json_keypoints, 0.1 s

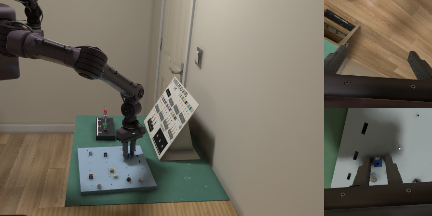R 476 -383 35, 0 0 -100, -100 -8 0, 25. L 350 373 320, 0 0 -100, 0 100 0, 110. Base. Camera -267 -1477 764, 59 72 -36, 79 -61 8
{"right": {"points": [476.0, -382.7, 154.8, 498.2, -381.1, 34.7, 453.2, -384.8, 34.8]}, "left": {"points": [350.6, 373.2, 440.0, 350.3, 438.1, 319.9, 350.3, 308.1, 320.0]}, "base": [0.0, 0.0, 0.000]}

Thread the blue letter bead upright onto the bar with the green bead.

{"right": {"points": [475.9, -382.1, 155.0, 485.5, -381.6, 34.9, 465.4, -383.1, 35.0]}, "left": {"points": [350.5, 373.1, 440.0, 350.3, 438.0, 319.9, 350.3, 308.0, 320.1]}, "base": [-0.1, -0.2, 0.000]}
